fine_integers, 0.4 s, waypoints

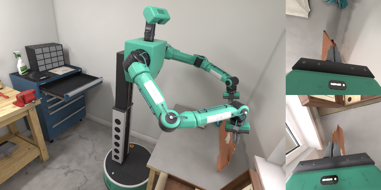R 745 -231 1160, 28 0 -96, -96 0 -28, 5. L 749 215 1159, 28 0 -96, 96 0 28, 4. Base. Camera 461 -1053 1740, -31 83 -47, 91 40 10
74463,-23067,115979,-20703,20642,-2984,512,74876,21481,115907,20708,20700,2984,363,0,0,0

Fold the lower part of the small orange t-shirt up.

70528,-23123,113283,-20577,20509,-3268,704,70970,21509,113152,20543,20599,3263,0,18,13,1
